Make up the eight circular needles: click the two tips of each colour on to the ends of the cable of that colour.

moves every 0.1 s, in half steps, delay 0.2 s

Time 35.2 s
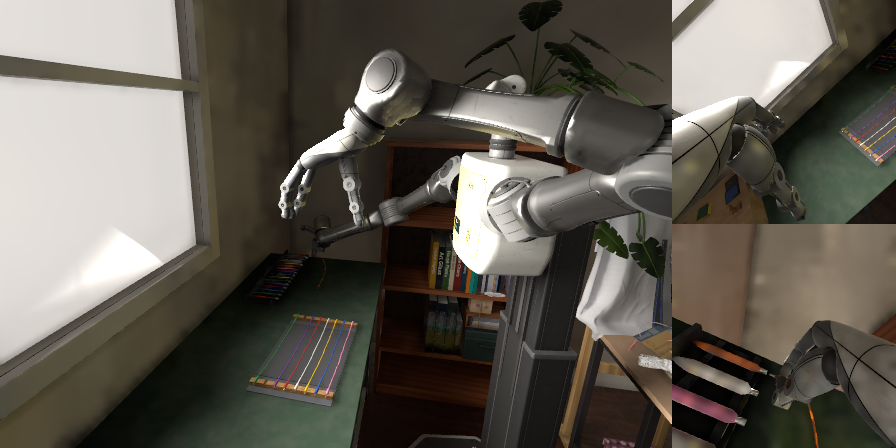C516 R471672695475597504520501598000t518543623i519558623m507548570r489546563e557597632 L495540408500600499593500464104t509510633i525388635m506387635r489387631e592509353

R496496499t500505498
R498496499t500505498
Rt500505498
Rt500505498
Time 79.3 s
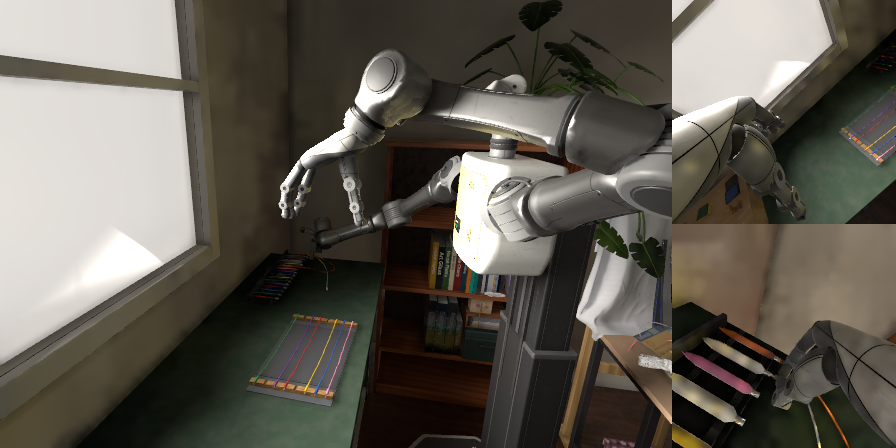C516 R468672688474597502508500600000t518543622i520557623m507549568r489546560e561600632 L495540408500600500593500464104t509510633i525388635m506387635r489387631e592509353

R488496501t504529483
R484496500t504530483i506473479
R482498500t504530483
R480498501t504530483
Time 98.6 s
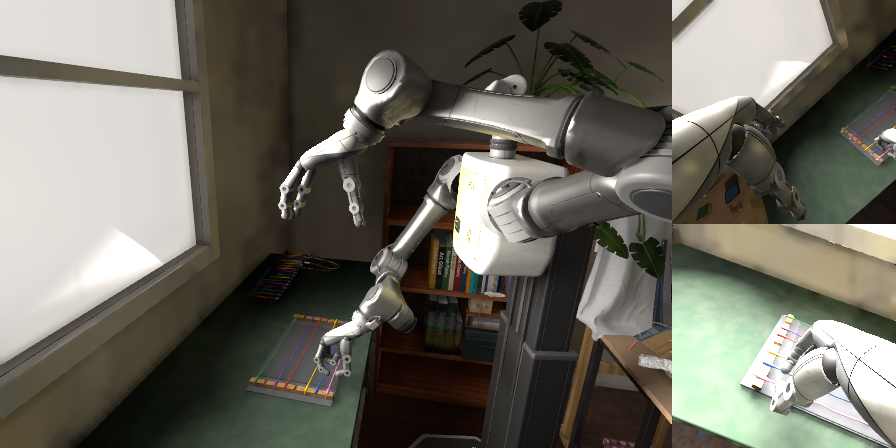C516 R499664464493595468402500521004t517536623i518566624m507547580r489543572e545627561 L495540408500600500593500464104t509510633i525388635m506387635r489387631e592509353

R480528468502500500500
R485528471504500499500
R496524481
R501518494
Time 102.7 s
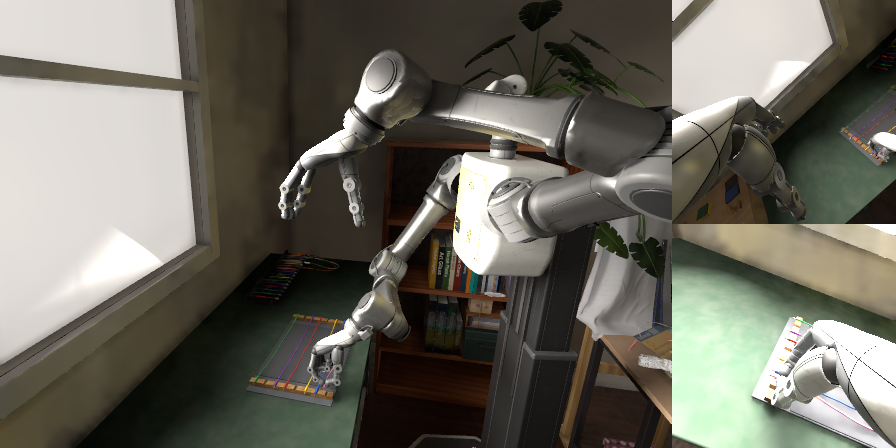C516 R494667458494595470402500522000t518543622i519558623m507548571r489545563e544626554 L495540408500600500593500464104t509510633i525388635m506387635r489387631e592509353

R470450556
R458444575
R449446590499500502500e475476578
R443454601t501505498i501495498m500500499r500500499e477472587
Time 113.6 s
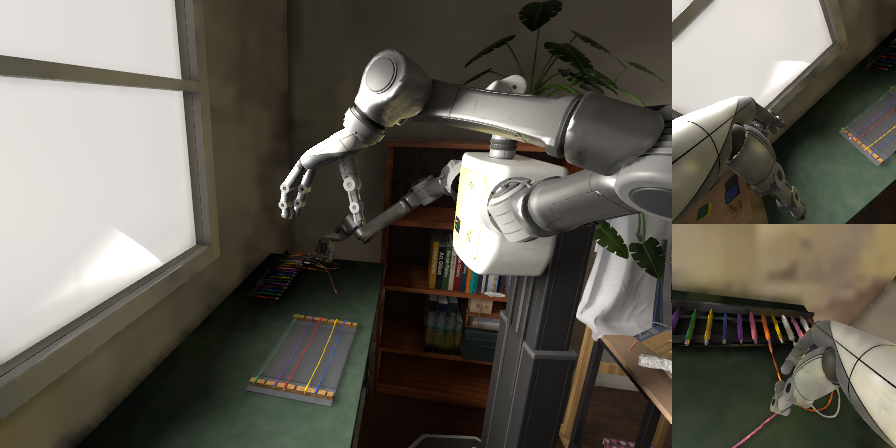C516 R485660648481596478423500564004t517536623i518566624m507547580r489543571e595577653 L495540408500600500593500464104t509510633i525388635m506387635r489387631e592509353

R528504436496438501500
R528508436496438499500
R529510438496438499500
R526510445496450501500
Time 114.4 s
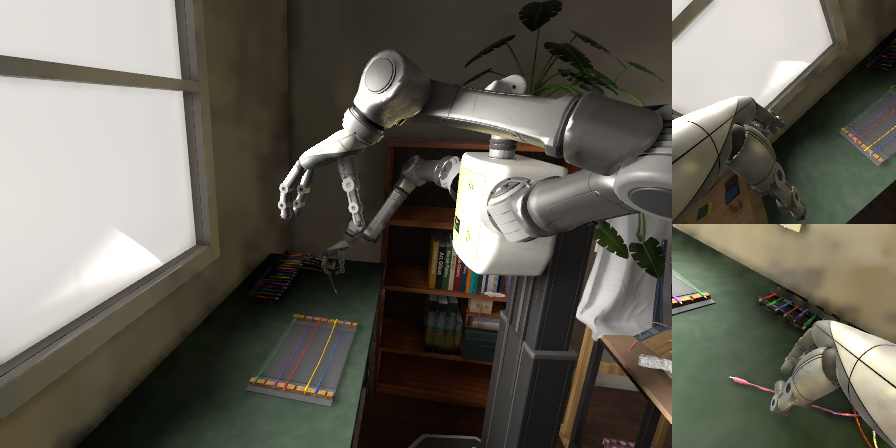C516 R497664621504595468401500486004t517536623i518566624m507547580r489543571e583558655 L495540408500600499593500464104t509510633i525388635m506387635r489387631e592509353

hold
hold
hold
R500512484500498502500
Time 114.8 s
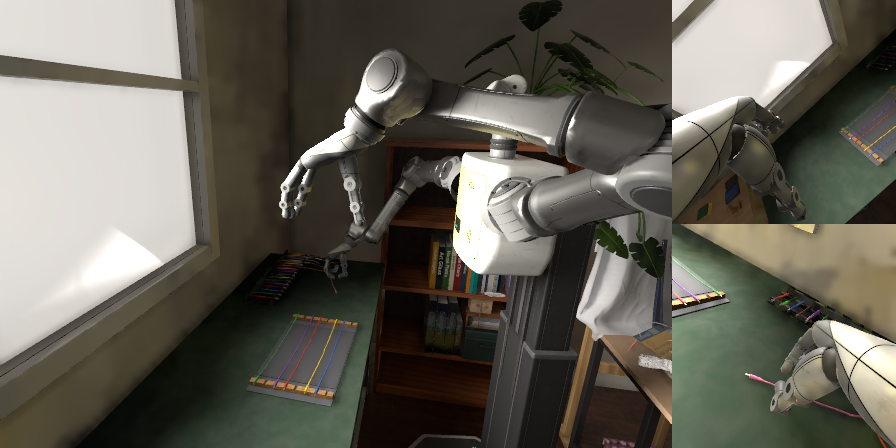C516 R499665617506595468401500483004t517536623i518566624m507547580r489544571e583559655 L495540408500600499593500464104t509510633i525388635m506387635r489387631e592509353

R501524467502496501500
R499530459502496501500
R497528462502496501500
R501526471
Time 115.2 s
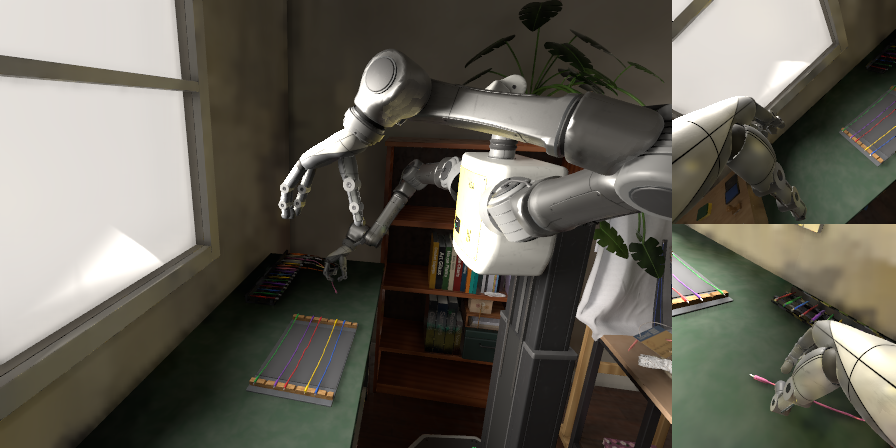C516 R499668614506595469402500481004t517536623i518566624m507547580r489543571e583563655 L495540408500600500593500464104t509510633i525388635m506387635r489387631e592509353

R504524481502498500500
R504518491502498500500
R503512497
R502508500
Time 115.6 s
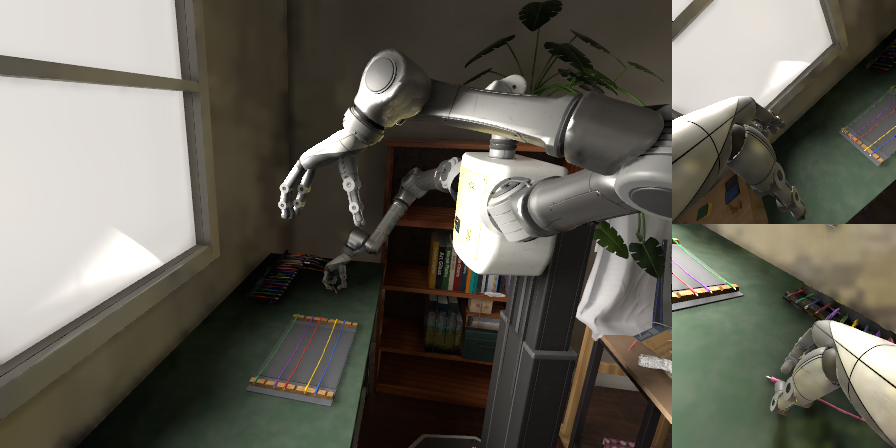C516 R499675607507595470402500479004t517536623i518566624m507547580r489544571e582572653 L495540408500600500593500464104t509510633i525388635m506387635r489387631e592509353

hold
hold
Rt500501500i500499500
Rt501505500i501496500
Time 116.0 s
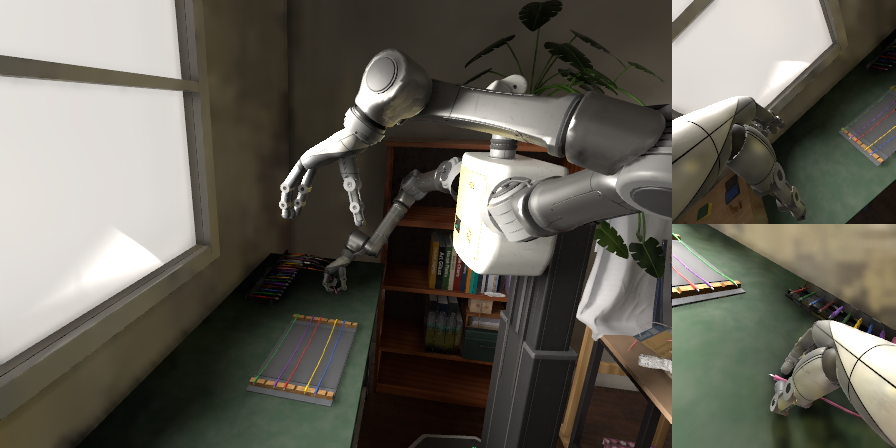C516 R499676607506595471402500479004t517536622i518565623m507547580r489543571e582572652 L495540408500600500593500464104t509510633i525388635m506387635r489387631e592509353

hold
Ri500496501
Rt501504501i500496501
Rt501504501i500496501
Rt501505500i500496500
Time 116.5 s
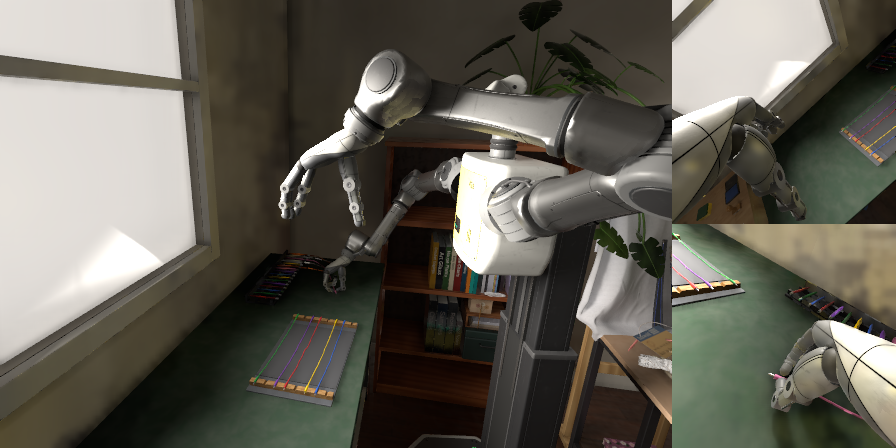C516 R499676607507595471402500479000t518541622i519561623m507547580r489543571e582573652 L495540408500600500593500464104t509510633i525388635m506387635r489387631e592509353

Rt500502499i500499499
Rt501505497i501496497m500500498r500500499
Rt500504498m500500497r500500497
R504500499i501495498m500500496
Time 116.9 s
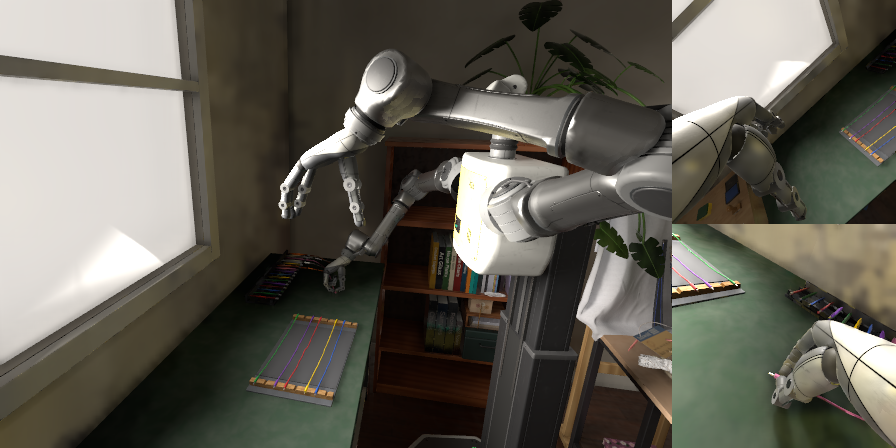C516 R499676607506595471402500479000t518543623i519559624m507547580r489543571e582572652 L495540408500600500593500464104t509510633i525388635m506387635r489387631e592509353

R504492499t500504499m500500497r500500497
R502484500
R502474500m500500497r500501498
R502470500i500496499m500500497r500501498
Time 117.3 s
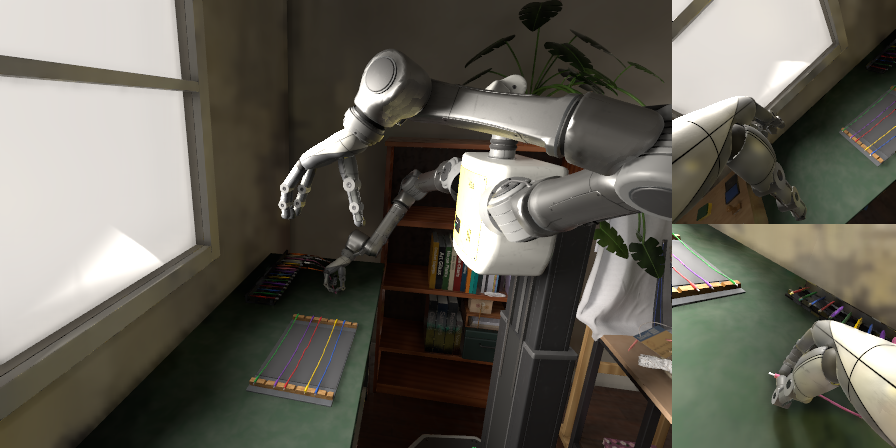C516 R499676607507595471402500479000t519544622i520559623m507547576r489544568e582572652 L495540408500600500593500464104t509510633i525388635m506387635r489387631e592509353

R502480500m500500497r500501497
Rt500504498m500501497
R502498500r500501498
hold
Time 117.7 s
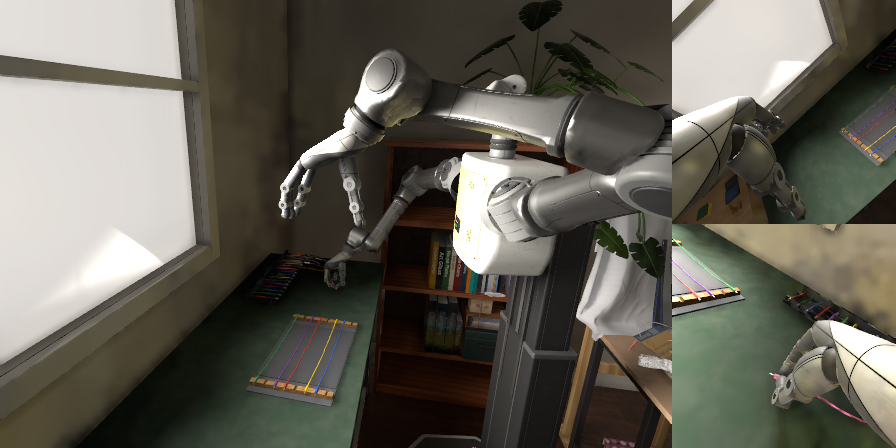C516 R499671607507595471402500479000t518543622i519558624m507547573r489545565e583568653 L495540408500600500593500464104t509510633i525388635m506387635r489387631e592509353

R502496501
R500484510500506500500
R499470521500514500500
R498466527500530502500
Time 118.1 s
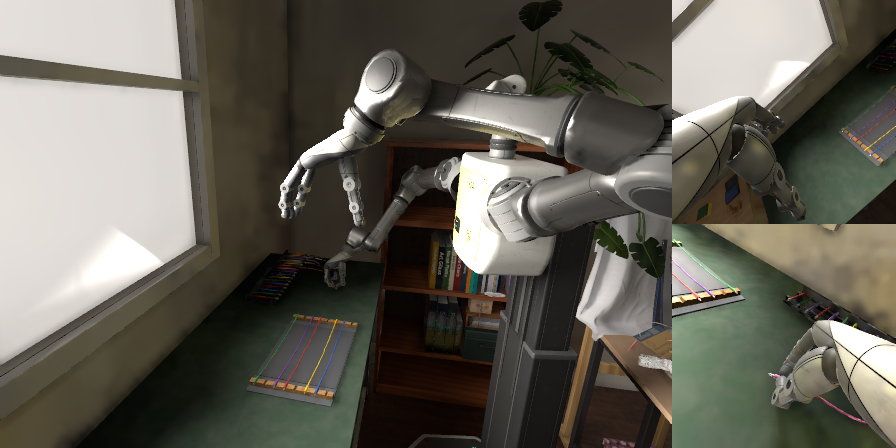C516 R499671607507595471402500479000t518543622i519558624m507548571r489546563e583568654 L495540408500600499593500464104t509510633i525388635m506387635r489387631e592509353

R498468535500544502500
R496470544502554500500t501506498i501496498m500500499r500500499e561536496
R491474549502560500500t500507497i501495497m500500498e548536493
R485482553502564501500t500508497i501494497r500501498e538548487
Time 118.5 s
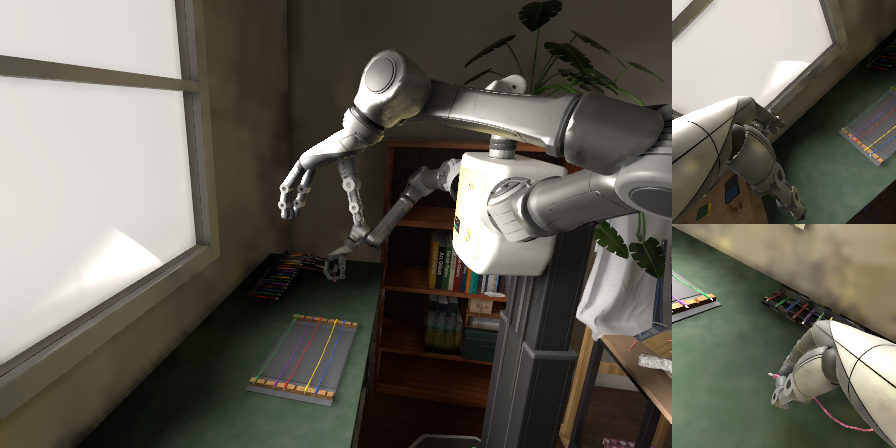C516 R498665613500595470400500500000t518543622i519558624m507548571r489546563e593569654 L495540408500600500593500464104t509510633i525388635m506387635r489387631e592509353

R484490555502562501500t500509496i501493496m500500498e525552484
R482498554502562500500t501510496i502492496e510556481
R479504552502562500500t501510496e497562476
R478510548502562500500t501510496e484566473
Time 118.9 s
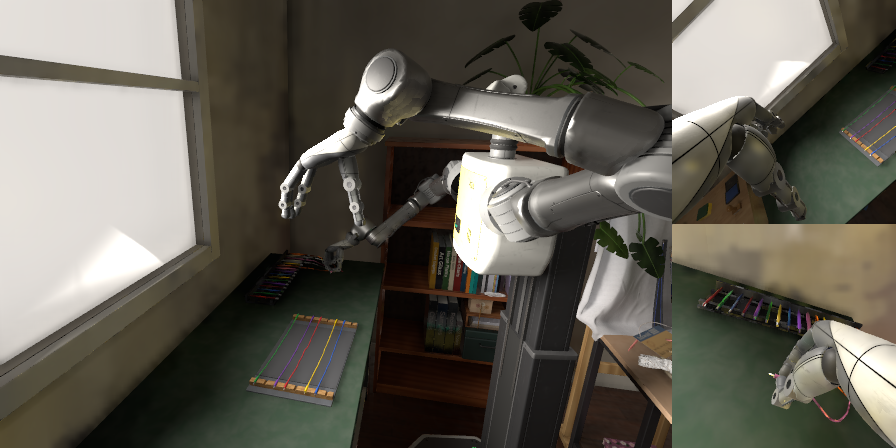C516 R494660625488596474410500544000t518543622i519558623m507548569r489546561e601578652 L495540408500600500593500464104t509510633i525388635m506387635r489387631e592510353

R473516545502562500500t501510496e470568468
R468520540504564499500t501510496m500501500r500500499e454572461
R465524535504564499500
R461528527502562500500
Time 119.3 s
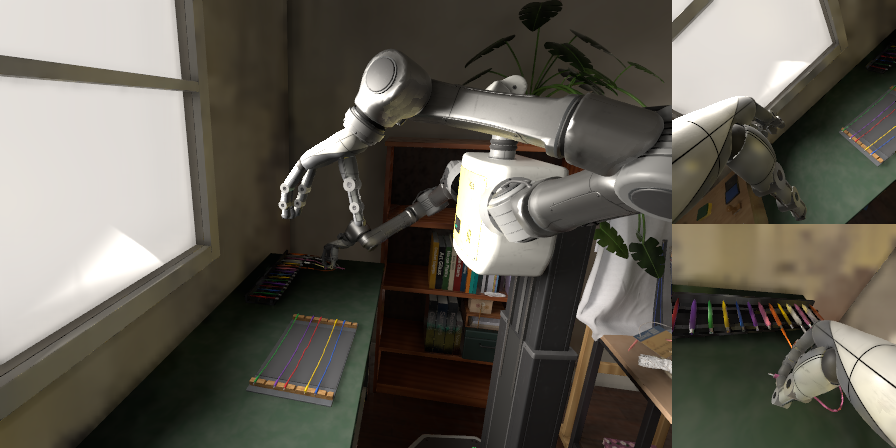C516 R489663636478596482439501580000t519544622i520558624m507548568r489547561e599591647 L495540408500600499593500464104t509510633i525388635m506387635r489387631e592510353

R456528522501562498500
R453526517501562498500e403554436
R450522514503560497500e394540434
R449512510503550497500
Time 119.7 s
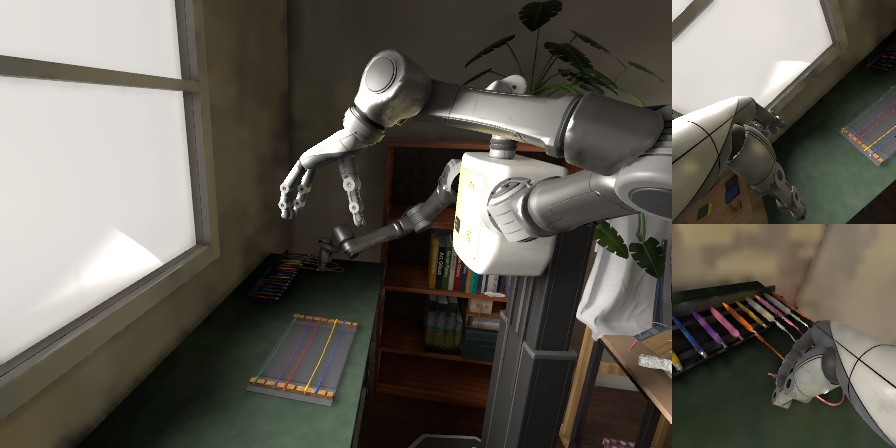C516 R480668644473596494482501598000t519544623i520558624m507549568r489547560e585606636 L495540408500600499593500464104t509510633i525388635m506387635r489387631e592510353

R452502507502536500500
R460498505500520500500
R470496505
R484494504t501508496i500493496
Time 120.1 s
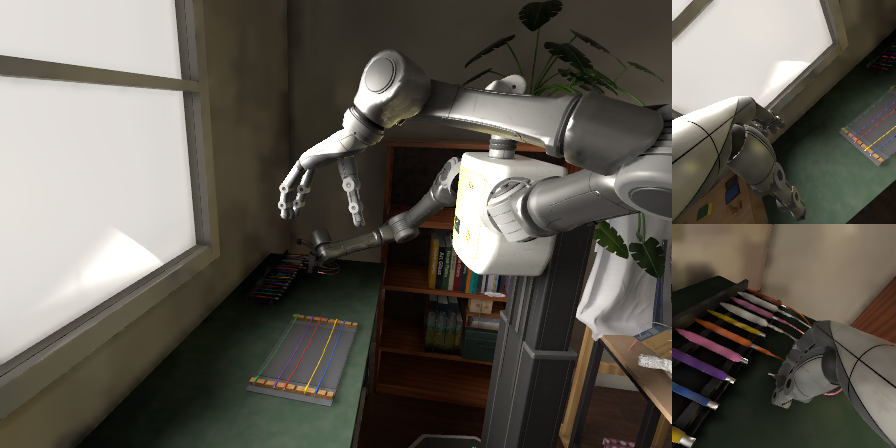C516 R469672647474597505519500598000t519544623i520558624m507549568r489547560e566612624 L495540408500600499593500464104t509510633i525388635m506387635r489387631e592509353

Rt501505498i500496498
Rt501504498m500499501r500500501
hold
Rm500499502r500499502
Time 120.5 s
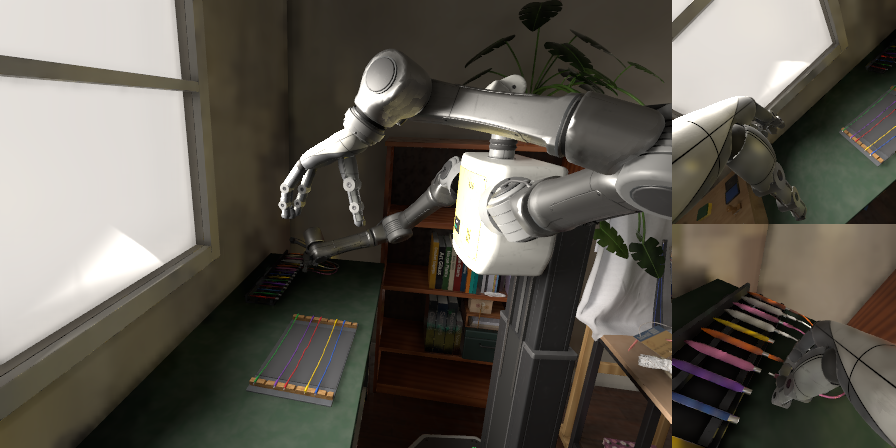C516 R465671648475597505522500598000t519544623i519558624m507549568r489547560e560611622 L495540408500600500593500464104t509510633i525388635m506387635r489387631e592509353

R496500499
R492502500
R494500499
R496498501
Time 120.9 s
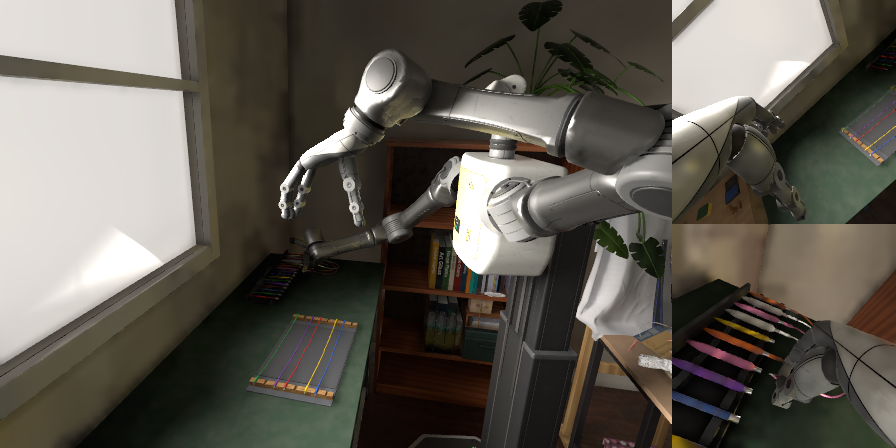C516 R465671648475597505522500598000t518544622i520558624m507548570r489546562e560611621 L495540408500600500593500464104t509510633i525388635m506387635r489387631e592509353

hold
hold
hold
hold
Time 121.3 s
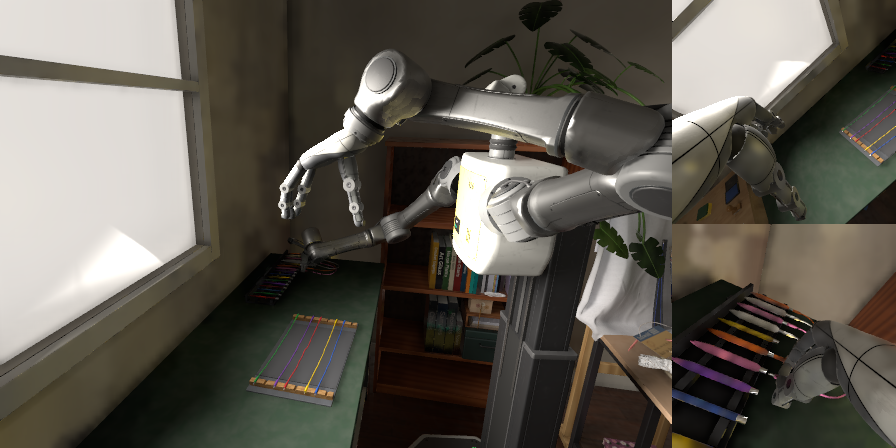C516 R463672648475597505522500598000t518544622i520558624m507548570r489546562e558611621 L495540408500600500593500464104t509510633i525388635m506387635r489387631e592509353

hold
hold
R502498501
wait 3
R500498500
R496498501
R494498501
R494498501
hold
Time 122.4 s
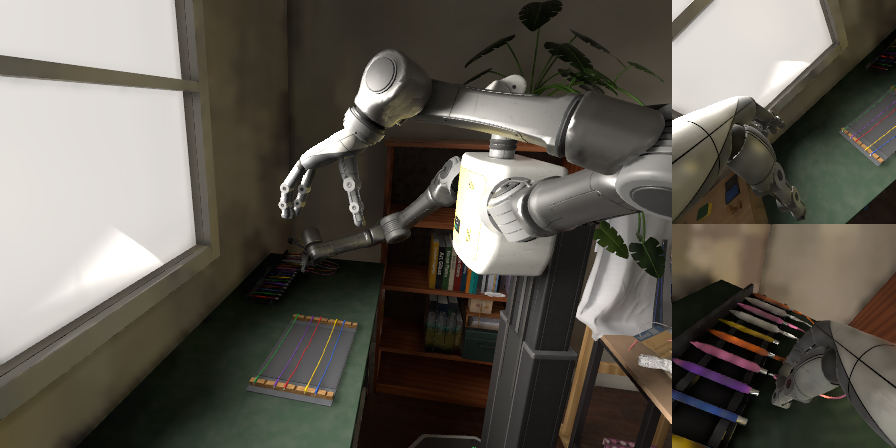C516 R463672648475597505522500598000t518544622i520558624m507548570r489546562e558611620 L495540408500600500593500464104t509510633i525388635m506387635r489387631e592509353

hold
Rt501505498
Rt501504498i500497498
Rt501506498i500495498
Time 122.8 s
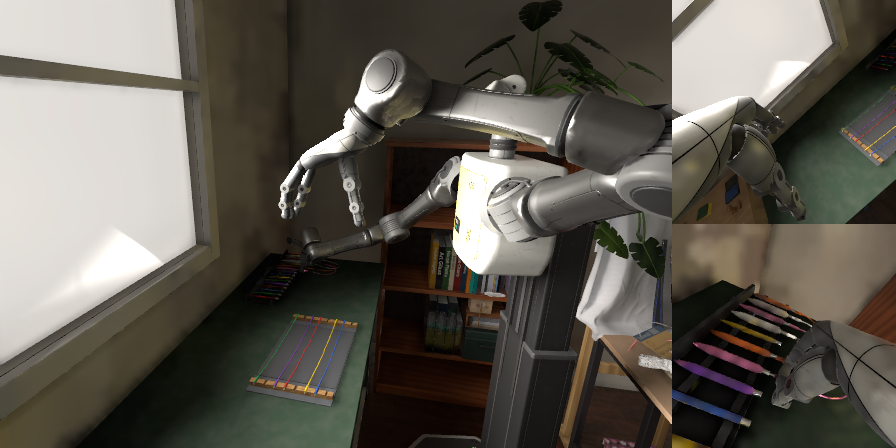C516 R462672649475597505522500598000t518543622i520558624m507548570r489546562e557611620 L495540408500600500593500464104t509510633i525388635m506387635r489387631e592509353

R498498500t502511495i502490495m500500501r500500501
R496498501t502514494i502487493m500500499r499500500
Rt502517491i503484490r500501499
Rt503521489i504482488m500501498r500501498
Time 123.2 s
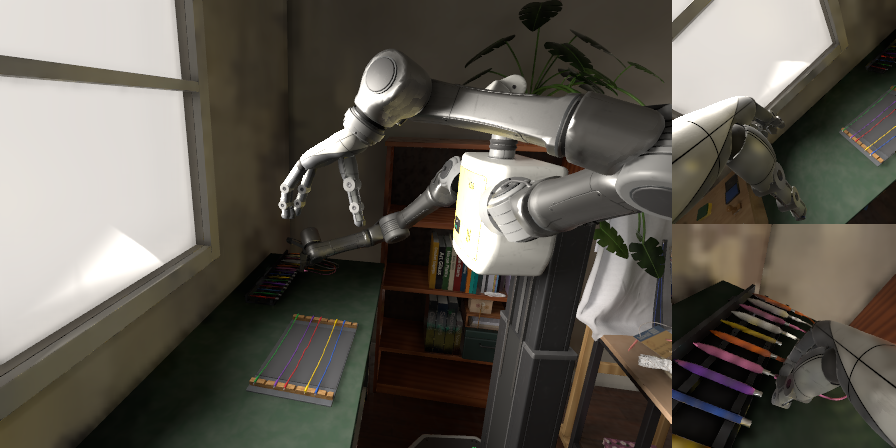C516 R462672649475597505522500598000t518544622i520558624m507548570r489546562e557611620 L495540408500600500593500464104t509510633i525388635m506387635r489387631e592509353

Rt504523488i505479486
Rt504526486i505477484
Rt504530482i506473479m500500499
R496498501t504530482
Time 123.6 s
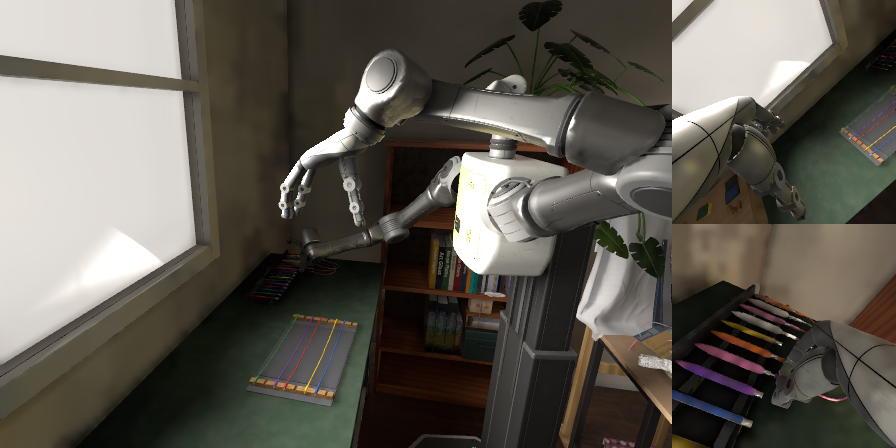C516 R461672649475597505522500598000t519544622i519558624m507549569r489547561e556611620 L495540408500600500593500464104t509510633i525388635m506387635r489387631e592509353

R492498502t505530482i507472479
R488498503t505530482
R486498503t505530482
R482498504t505531481
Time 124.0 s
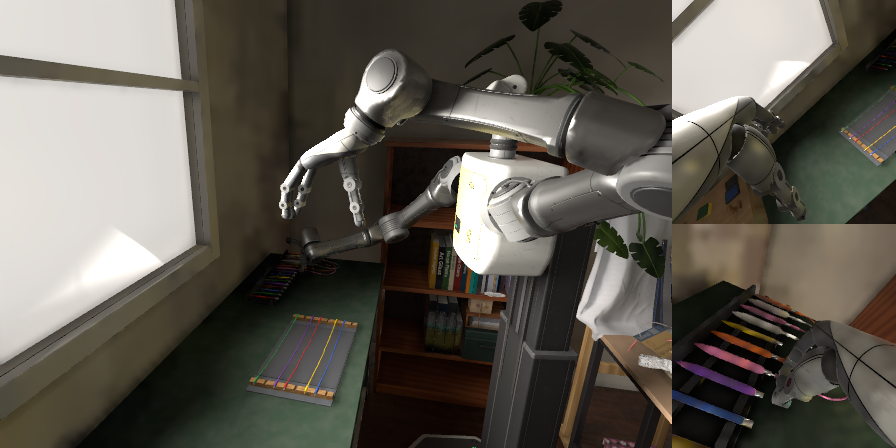C516 R461672649475597505522500598000t519544623i519558624m507549568r489547561e556610619 L495540408500600500593500464104t509510633i525388635m506387635r489387631e592509353

R480498503t505531481
Rt505531482
R488498501t504530482
Rt504530482
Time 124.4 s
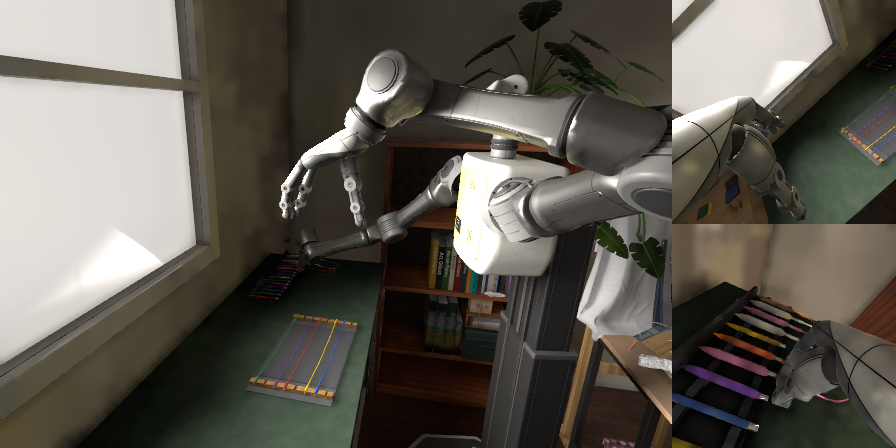C516 R460672649475597505522500597000t519544622i519558624m507549568r489547561e554610618 L495540408500600500593500464104t509510633i525388635m506387635r489387631e592509353

Rt504530482
R490498500t504530482
R498498499t504530482
R507498496t503524487i505478485
R510498498t501508497i502492496
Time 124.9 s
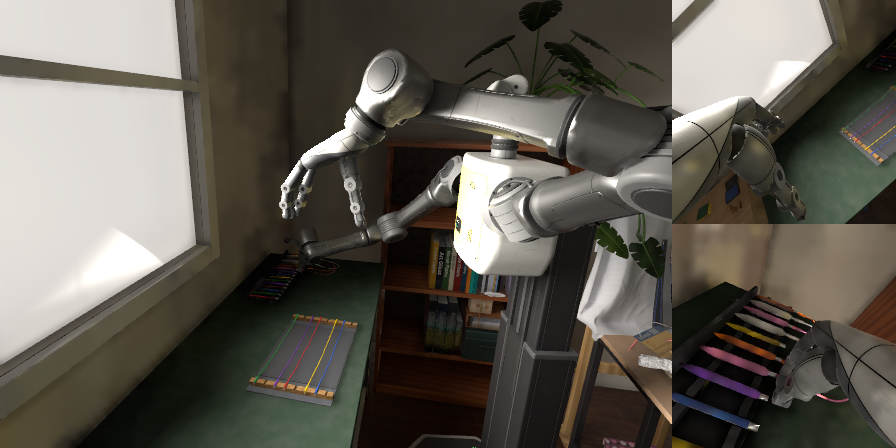C516 R460672649475597505522500598000t519544622i519558624m507549568r489547561e554610618 L495540408500600500593500464104t509510633i525388635m506387635r489387631e592510353

Rt500499500i500501500
hold
Rt500499500i499501500
Rt500499500i500501500
